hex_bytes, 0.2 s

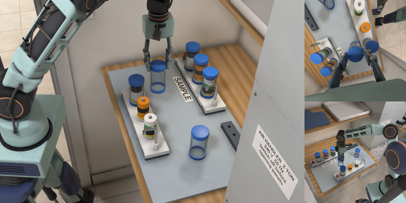R 25 771 1022, 1 100 -1, -98 1 -21, 56. Base. Camera 989, 0 68 73, 100 -1 0

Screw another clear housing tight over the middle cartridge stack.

9068C671180B802349A01800800800
